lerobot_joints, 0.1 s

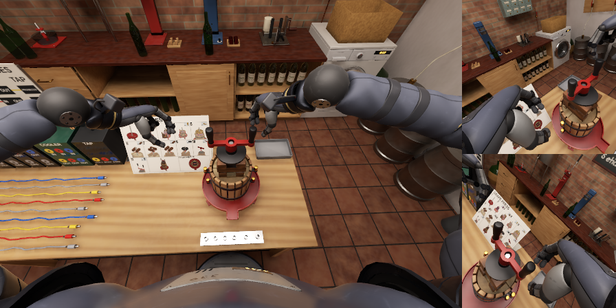R joints 83 49 -80 124 63 -67 56, 484 -84 455, -3 13 -99, 90 43 3, 35, tips 15 22 124, 23 72 126, 6 73 126, -10 40 62, -22 41 55. L joints 67 74 -69 127 79 -50 45, 458 191 441, -11 -40 -91, -96 27 0, 37, tips 15 -21 124, 23 -72 125, 6 -73 125, -10 -40 66, -22 -39 60. Torso joints 872. Base. Head 0 55. Camera 123 1 833, 57 0 -82, 0 -100 0
{"right_j1.pos": 83.1, "right_j2.pos": 48.8, "right_j3.pos": -79.8, "right_j4.pos": 124.1, "right_j5.pos": 62.8, "right_j6.pos": -66.8, "right_j7.pos": 55.5, "right_grip.pos": 37, "right_thumb_x.pos": 14.9, "right_thumb_y.pos": 21.9, "right_thumb_z.pos": 124.2, "right_index_x.pos": 23.5, "right_index_y.pos": 71.9, "right_index_z.pos": 125.5, "right_middle_x.pos": 6.3, "right_middle_y.pos": 72.5, "right_middle_z.pos": 125.6, "right_ring_x.pos": -10.0, "right_ring_y.pos": 40.5, "right_ring_z.pos": 61.8, "right_little_x.pos": -22.1, "right_little_y.pos": 40.5, "right_little_z.pos": 54.9, "left_j1.pos": 67.1, "left_j2.pos": 74.3, "left_j3.pos": -68.6, "left_j4.pos": 126.5, "left_j5.pos": 79.2, "left_j6.pos": -49.7, "left_j7.pos": 45.2, "left_grip.pos": 38, "left_thumb_x.pos": 15.0, "left_thumb_y.pos": -21.0, "left_thumb_z.pos": 124.2, "left_index_x.pos": 23.4, "left_index_y.pos": -72.3, "left_index_z.pos": 125.3, "left_middle_x.pos": 6.2, "left_middle_y.pos": -72.8, "left_middle_z.pos": 125.1, "left_ring_x.pos": -10.3, "left_ring_y.pos": -40.3, "left_ring_z.pos": 65.7, "left_little_x.pos": -21.7, "left_little_y.pos": -38.8, "left_little_z.pos": 59.7, "t1.pos": 872.1, "forward.pos": 0.0, "left.pos": 0.0, "turn_left.pos": 0.0, "pan.pos": 0.0, "tilt.pos": 55.0}

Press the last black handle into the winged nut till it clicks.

{"right_j1.pos": 80.8, "right_j2.pos": 59.6, "right_j3.pos": -78.5, "right_j4.pos": 124.6, "right_j5.pos": 70.7, "right_j6.pos": -58.4, "right_j7.pos": 50.0, "right_grip.pos": 37, "right_thumb_x.pos": 15.0, "right_thumb_y.pos": 21.4, "right_thumb_z.pos": 124.3, "right_index_x.pos": 23.4, "right_index_y.pos": 72.3, "right_index_z.pos": 125.5, "right_middle_x.pos": 6.3, "right_middle_y.pos": 73.0, "right_middle_z.pos": 125.6, "right_ring_x.pos": -10.0, "right_ring_y.pos": 40.6, "right_ring_z.pos": 63.5, "right_little_x.pos": -21.1, "right_little_y.pos": 38.7, "right_little_z.pos": 58.2, "left_j1.pos": 67.4, "left_j2.pos": 74.2, "left_j3.pos": -68.5, "left_j4.pos": 126.7, "left_j5.pos": 79.2, "left_j6.pos": -50.1, "left_j7.pos": 45.5, "left_grip.pos": 39, "left_thumb_x.pos": 15.2, "left_thumb_y.pos": -20.7, "left_thumb_z.pos": 124.2, "left_index_x.pos": 23.4, "left_index_y.pos": -72.4, "left_index_z.pos": 125.3, "left_middle_x.pos": 6.2, "left_middle_y.pos": -72.8, "left_middle_z.pos": 125.1, "left_ring_x.pos": -10.4, "left_ring_y.pos": -40.3, "left_ring_z.pos": 65.1, "left_little_x.pos": -21.2, "left_little_y.pos": -38.8, "left_little_z.pos": 59.5, "t1.pos": 870.9, "forward.pos": 0.0, "left.pos": 0.0, "turn_left.pos": 0.0, "pan.pos": 0.0, "tilt.pos": 55.0}
